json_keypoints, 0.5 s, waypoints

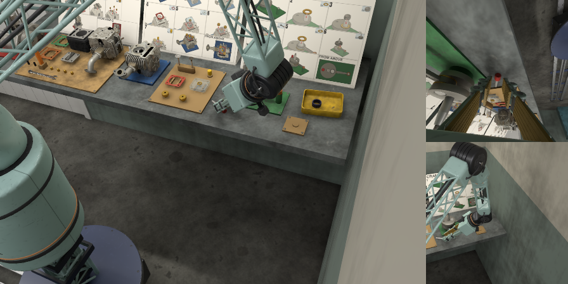R 546 -424 40, 35 57 -74, -85 53 0, 32. Camera -331 -835 906, 60 32 -73, 40 -91 -7
{"arm": {"points": [503.8, -492.1, 129.3, 568.3, -437.7, 40.1, 524.5, -410.5, 40.0]}}

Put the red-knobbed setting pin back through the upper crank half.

{"arm": {"points": [503.7, -492.2, 119.7, 554.9, -429.4, 30.6, 537.9, -418.9, 30.5]}}
